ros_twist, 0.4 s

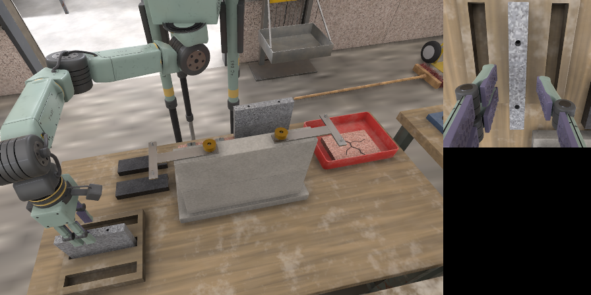R 798 -161 151, 0 0 -100, -96 -27 0, 42. Base. Camera 1032 190 711, -66 -8 -75, -8 100 -4

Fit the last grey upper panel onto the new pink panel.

twist: {linear: {x: 0.000, y: 0.000, z: -0.060}, angular: {x: 0.00, y: 0.00, z: 0.00}}
gripper: {position: 0.042}
cmd_vel: {linear: {x: 0.000, y: 0.000}, angular: {z: 0.000}}
